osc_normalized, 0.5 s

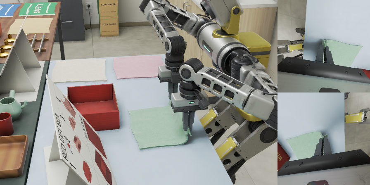R 278 116 64, 1 -1 -100, -100 0 -1, 4. L 278 328 63, -1 -1 -100, 100 0 -1, 5. Base. Camera 602 1300 739, -14 -87 -48, -99 16 -1

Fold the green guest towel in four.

[0.273, 0.000, 0.098, 0.000, 0.000, 0.000, 1.00, 0.275, -0.002, 0.100, 0.006, -0.007, 0.001, 0.92, 0.000, 0.000, 0.000]
